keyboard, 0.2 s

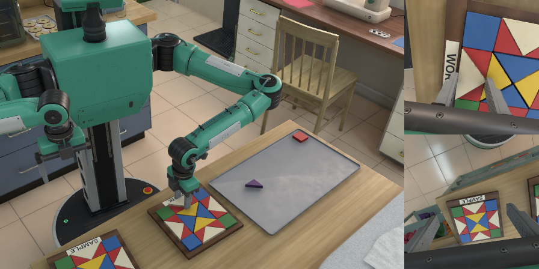R -335 811 855, 0 100 0, 86 0 50, 110. L -26 1036 967, 0 100 0, 60 1 -80, 44. Base. Camera 1853, 2 62 79, 100 -4 0

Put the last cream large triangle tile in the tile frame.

L> f1 x6
